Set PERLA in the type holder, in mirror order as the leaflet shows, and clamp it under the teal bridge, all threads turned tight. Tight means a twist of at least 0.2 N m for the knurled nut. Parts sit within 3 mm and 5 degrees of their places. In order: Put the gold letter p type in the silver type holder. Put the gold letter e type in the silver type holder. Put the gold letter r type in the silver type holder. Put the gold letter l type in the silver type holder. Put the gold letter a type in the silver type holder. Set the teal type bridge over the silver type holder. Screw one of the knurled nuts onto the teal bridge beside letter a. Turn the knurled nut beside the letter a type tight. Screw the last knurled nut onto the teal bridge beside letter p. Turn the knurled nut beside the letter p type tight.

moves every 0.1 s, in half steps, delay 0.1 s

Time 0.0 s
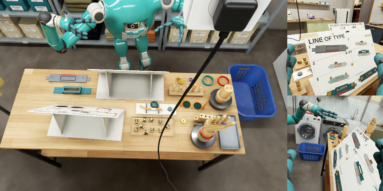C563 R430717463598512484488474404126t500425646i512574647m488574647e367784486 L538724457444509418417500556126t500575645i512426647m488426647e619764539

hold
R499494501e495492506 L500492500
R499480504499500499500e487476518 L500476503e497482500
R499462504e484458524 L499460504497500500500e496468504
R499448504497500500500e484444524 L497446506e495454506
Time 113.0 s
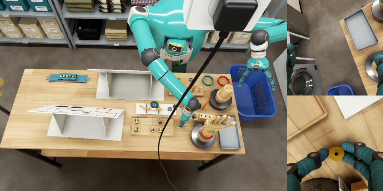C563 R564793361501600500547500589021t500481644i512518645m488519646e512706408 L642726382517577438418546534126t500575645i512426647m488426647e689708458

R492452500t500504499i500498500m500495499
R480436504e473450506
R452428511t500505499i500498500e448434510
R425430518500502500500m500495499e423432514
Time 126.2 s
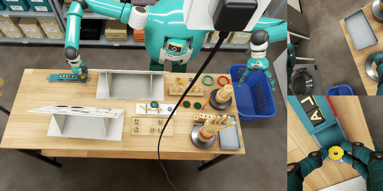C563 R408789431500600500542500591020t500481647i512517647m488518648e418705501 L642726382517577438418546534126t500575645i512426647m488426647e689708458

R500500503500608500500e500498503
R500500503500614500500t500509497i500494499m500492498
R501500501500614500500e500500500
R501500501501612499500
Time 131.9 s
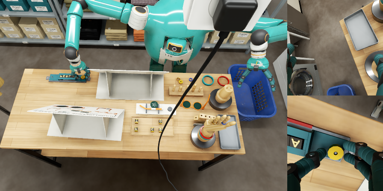C563 R408789431500600500590500544028t500477646i512521646m488522647e418705501 L642726382517577438418546534126t500575645i512426647m488426647e689708458

R500498500500394500500
R500500500500436500500e499504499
R500500500500478500500
hold
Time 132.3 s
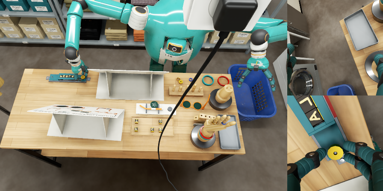C563 R408789431500600500540500592028t500477646i512521646m488522647e418705501 L642726382517577438418546534126t500575645i512426647m488426647e689708458

hold
R500502500t500505499i500496500m500494499
R500502500500502500500t500506499i500495500
R500502500500504500500t500506500m500494500
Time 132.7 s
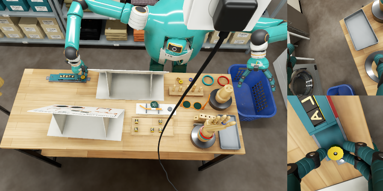C563 R408789431500600500539500592024t500479646i512519646m488520647e418705501 L642726382517577438418546534126t500575645i512426647m488426647e689708458

R500500500500512500500t500501500i500500499m500499500
R499500501500550500500t500503498i500499499m500496498
R500502503500590500500t500507497i500497499m500494497
R501502501500608500500t500508497i500495499m500493497e500502500
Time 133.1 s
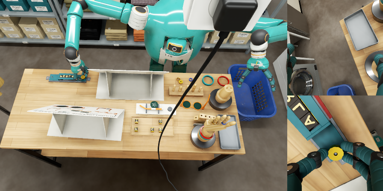C563 R408789431500600500562500579021t500480645i512517646m488518647e418705501 L642726382517577438418546534126t500575645i512426647m488426647e689708458

R501500501501612499500
R501498501501612499500m500493498
R500500500501612501500t500508497e500500500
R500500500501614501500
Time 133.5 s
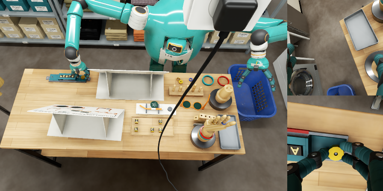C563 R408790432500600500600500506019t500481645i512516646m488518646e418704501 L642726382517577438418546534126t500575645i512426647m488426647e689708458

R501500501500614500500t500507498
R501500499500612500500e500500500
R501500499500612500500
R501500499500614500500
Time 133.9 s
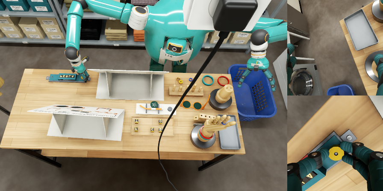C563 R409790432500600500569500428019t500482645i512516646m488518646e418704501 L642726382517577438418546534126t500575645i512426647m488426647e689708458

R500500500500614500500e500498497
R499500499501612499500
R499500499501612499500e500500497
R499500499501614501500
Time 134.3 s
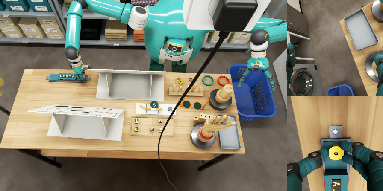C563 R409790431501600500491500400019t500481645i512516646m488518646e418704501 L642726382517577438418546534126t500575645i512426647m488426647e689708458

R499500499501614501500
R499500499500612500500e499500499
R499500499500612500500
R497500500500614500500
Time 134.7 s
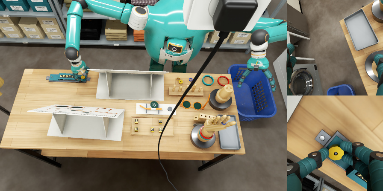C563 R409789431500600500419500442019t500481645i512516646m488518646e418703500 L642725382517577438418546534126t500575645i512426647m488426647e689708458

R497500500501612501500e500500497
R497500500501612501500
R497500500500614500500
R496500502500614500500e500500500
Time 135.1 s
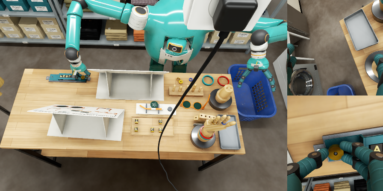C563 R409790431500600500403500523019t500481645i512515646m488517646e418703500 L642726382517577438418546534126t500575645i512426647m488426647e689708458

R496500502501614499500
R497500503501612499500
R497500503501606501500e500504503
R499500501501566501500
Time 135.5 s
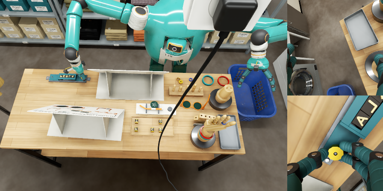C563 R408790431500600500454500589019t500481645i512515646m488517646e418702499 L642726382517577438418546534126t500575645i512426647m488426647e689708458

R499500501500522500500
hold
hold
Rt500506498m500496499
R499500501500490500500t500502500i500499500m500499500
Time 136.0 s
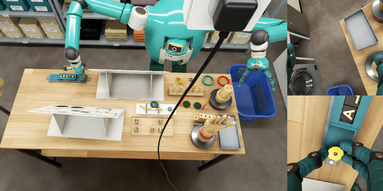C563 R408790431500600500472500596019t500481645i512515646m488517646e418703500 L642726382517577438418546534126t500575645i512426647m488426647e689708458

R500498500500450500500t500499500i500501500m500501500
R500500500500408500500t500498500i500502500m500502500
R503500500500390500500t500498500i500503500m500503500
R503500500500386500500e500504503
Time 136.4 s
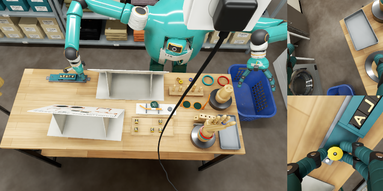C563 R408790431500600500439500580022t500479646i512516646m488519647e418702499 L642726382517577438418546534126t500575645i512426647m488426647e689708458

R503500500499386499500t500499499
R501500501499386499500
R501500501500386500500t500500499i500502500e499504504
R501500501500386500500
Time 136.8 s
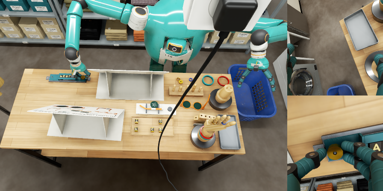C563 R409789431500600500400500506026t500477645i512518646m488521647e418703500 L642726382517577438418546534126t500575645i512426647m488426647e689708458

R500500500499388499500i500502500
R501502501500388500500t500500501i500502501m500501500
R500500500499386501500e500506506
R500498500499386499500
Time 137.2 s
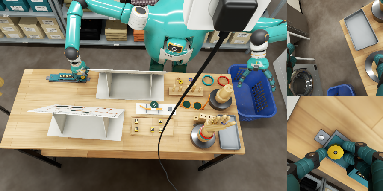C563 R409790431500600500430500428027t500477645i512520646m488521647e418703500 L642726382517577438418546534126t500575645i512426647m488426647e689708458

R500500503500386500500
R500500503500388500500e500504503
R499500501500388500500
R499500501500388500500
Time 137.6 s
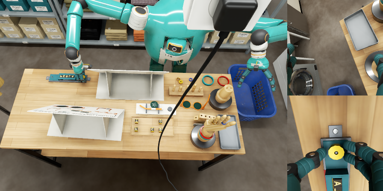C563 R409790432500600500510500400028t500477646i512522647m488522647e418704501 L642726382517577438418546534126t500575645i512426647m488426647e689708458

R499500501500388500500e499504501
R500500500499386499500
R499500499499388499500
R497502500500388500500e500504500
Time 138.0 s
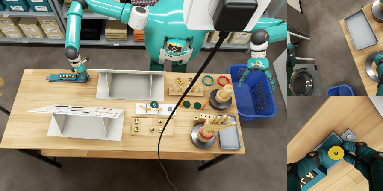C563 R409789432500600500582500442028t500477646i512522647m488522647e418704501 L642725382517577438418546534126t500575645i512426647m488426647e689708458

R499500499500386500500
R499500499500386500500
R499498499497388500500e500500503
R499500499497386500500
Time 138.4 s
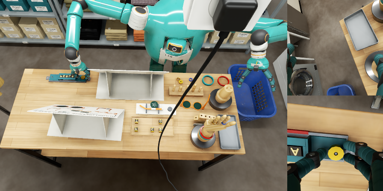C563 R408790432500600501597500524028t500477646i512522647m488522647e418704501 L642726382517577438418546534126t500575645i512426647m488426647e689708458

R499500499500386500500e499506501
R499500499500394500500
R500500497500436500500
R501502501500478500500
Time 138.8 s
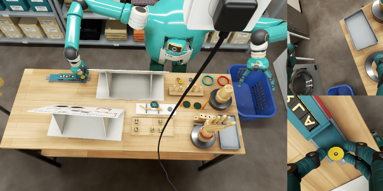C563 R408789431500600500547500588028t500477646i512522647m488522647e418705501 L642726382517577438418546534126t500575645i512426647m488426647e689708458

hold
R500500500
Rt500505500i500495500m500496500
Rt500506500i500494500m500495500
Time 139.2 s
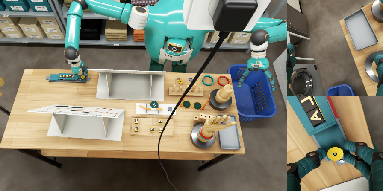C563 R408790431500600500538500592028t500477646i512522647m488522647e418705501 L642726382517577438418546534126t500575645i512426647m488426647e689708458

R501498501500502500500t500506500i500494500m500495500
R501498501500504500500t500502499i500499499m500499499
R501500501500512500500t500505498i500498499m500497499
R501500501500550500500t500509496i500496498m500495498
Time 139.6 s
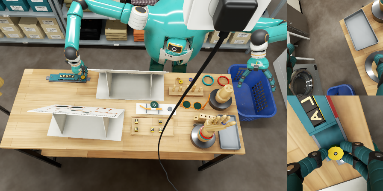C563 R408789431500600500539500592021t500480647i512516647m488519647e418705501 L642726382517577438418546534126t500575645i512426647m488426647e689708458

R501500501501590501500t500511496i500494498m500493498e500502503
R500500503501608501500i500495498
R500498503500612500500
R501498501500612500500e500498503
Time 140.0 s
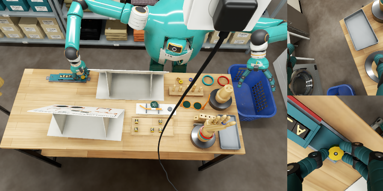C563 R408790431500600500583500556018t500482646i512515646m488518646e418705501 L642726382517577438418546534126t500575645i512426647m488426647e689708458

R501500501500612500500
R501498501500614500500
R503498500500614500500e500500500
R503500500500612500500
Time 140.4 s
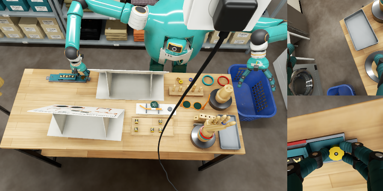C563 R408790432500600500596500474018t500482645i512515646m488519647e418704501 L642726382517577438418546534126t500575645i512426647m488426647e689708458

R501498499500612500500e500500500
R501498499501612499500
R501500499500614500500
R500500497500614500500e500500500
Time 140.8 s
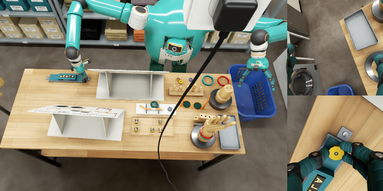C563 R409790432500600500543500410018t500482645i512515646m488519647e418704501 L642726382517577438418546534126t500575645i512426647m488426647e689708458

R500498497500612500500
R499498499500612500500
R499500499500612500500e500500497
R499498499500614500500
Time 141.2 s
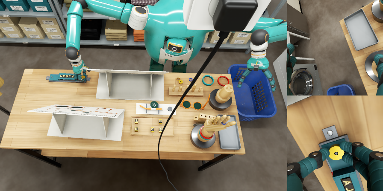C563 R409790431500600500460500408018t500482645i512515646m488518647e418703501 L642726382517577438418546534126t500575645i512426647m488426647e689708458

R496498499500614500500
R496500499500612500500e500500497
R497498500500614500500
R496498502500614500500
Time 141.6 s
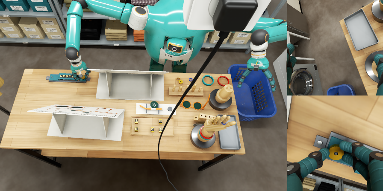C563 R409790431500600500405500470018t500482646i512515646m488518647e418703500 L642726382517577438418546534126t500575645i512426647m488426647e689708458

R496500502501612499500e500498497
R496498502503612500500
R497498503501614501500e500502500
R497500503500614500500
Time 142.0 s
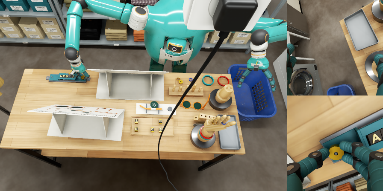C563 R409790431500600500415500553018t500482646i512515646m488518647e418702499 L642726382517577438418546534126t500575645i512426647m488426647e689708458

R497498503500604500500
R499498504500564500500
R500498503500522500500
hold
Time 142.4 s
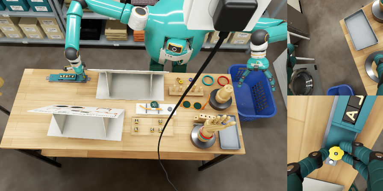C563 R408790431500600500469500595018t500482646i512515646m488518647e419702499 L642726382517577438418546534126t500575645i512426647m488426647e689708458

hold
Rt500507498i500496499m500495498
R500498503500490500500t500502499i500499499m500498499
R500498503500450500500t500499500i500501500m500501500e499506504
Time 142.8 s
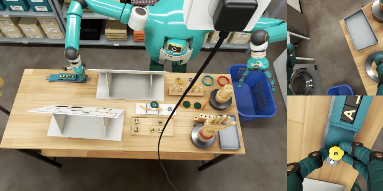C563 R408790431500600500470500595018t500481646i512515646m488518646e419702499 L642726382517577438418546534126t500575645i512426647m488426647e689708458

R501498501500408500500t500498500i500502500m500503500
R501498501500390500500t500498499i500504500m500504500
R501500501500388500500m500503500e500506500
R503500500500388500500m500501500
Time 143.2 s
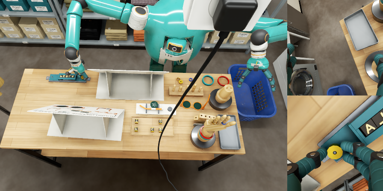C563 R409789431500600500417500555025t500478646i512518646m488521646e418702500 L642726382517577438418546534126t500575645i512426647m488426647e689708458

R501500501500388500500
R501500501500386500500t500499500i500501500e499504504
R501500501500386500500i500502500
R500500500499388499500
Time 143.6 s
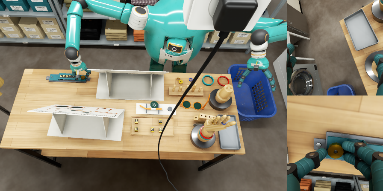C563 R409789431500600500404500473026t500477645i512520646m488522646e418703500 L642726382517577438418546534126t500575645i512426647m488426647e689708458

R499502501500386500500i500501501e500504503
R499500501499386501500i500501501
R500500500500386500500
R500500500500388500500e500502500
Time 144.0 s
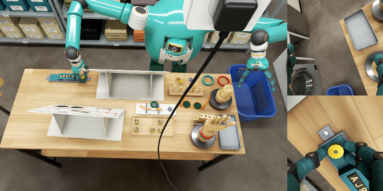C563 R409789432499600500458500409028t500477645i512521647m488522646e418704501 L642726382517577438418546534126t500575645i512426647m488426647e689708458

R499500499500388500500
R497500500500386500500
R499498499500386500500e499504501
R499500499500388500500
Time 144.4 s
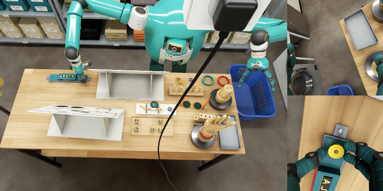C563 R408789432500600500541500409028t500477645i512522647m488522646e418704501 L642726382517577438418546534126t500575645i512426647m488426647e689708458

R499500499500388500500
R500502500500388500500e500504500
R501500499500388500500
R501500499500386500500
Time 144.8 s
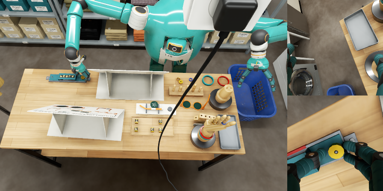C563 R408790431500600500596500471028t500477645i512522647m488522646e418704501 L642726382517577438418546534126t500575645i512426647m488426647e689708458

R501498499500386500500e499506499
R501500499500388500500
R501500499499388499500
R503500500500388500500e500502503
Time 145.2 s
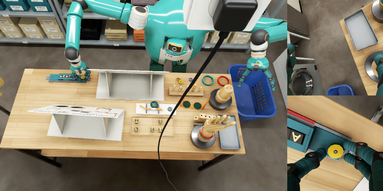C563 R409789431500600500584500554028t500477645i512522647m488522646e418705501 L642726382517577438418546534126t500575645i512426647m488426647e689708458

R503500500499396501500
R500500500500434500500
hold
R500500500
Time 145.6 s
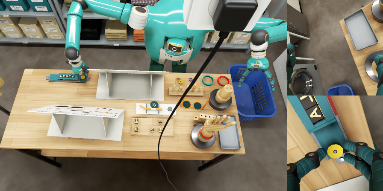C563 R409789431500600500538500593028t500477645i512522647m488522646e418705501 L642726382517577438418546534126t500575645i512426647m488426647e689708458

hold
Rt500504500i500496500m500496500
Rt500511500i500489500m500489500
R500502500500502500500t500507498i500494498m500494498
R500502500500504500500t500517493i500487495m500488495
Rt500527485i500479490m500482491
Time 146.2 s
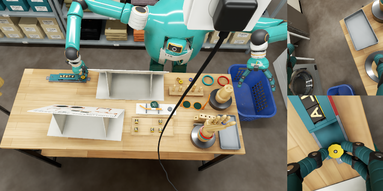C563 R409789431500600500538500592019t500481646i512517647m488516647e418705501 L642726382517577438418546534126t500575645i512426647m488426647e689708458

R500500500500502500500t500529484i500477489m500480491
R500500503500510500500t500529484i500475489m500479491
R500500503500548500500m500480492
R499502501500588500500t500527486i500474488e500502503
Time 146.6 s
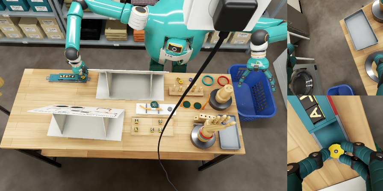C563 R409789431500600500542500591015t500484644i512517646m488514645e418705501 L642726382517577438418546534126t500575645i512426647m488426647e689708458

R497506500500606500500i500478490m500482491
R496506502501612499500
R496506502501612499500e500500497
R496506502501610499500
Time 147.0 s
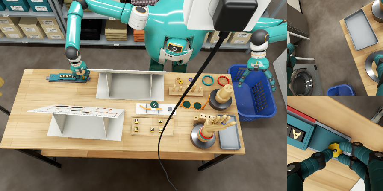C563 R409789431500600499592500539008t500489642i512514645m488512645e418704501 L642726382517577438418546534126t500575645i512426647m488426647e689708458

R496506502501610499500
R497506503501612499500e500500500
R497506503500612500500
R497506503500610500500
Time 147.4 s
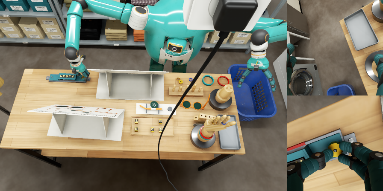C563 R408789431500600500591500458008t500489642i512514645m488512645e418704500 L642726382517577438418546534126t500575645i512426647m488426647e689708458

R499506504501610499500e500500503
R499506504501612499500
R499506504500612500500
R500506506500610500500e500502503
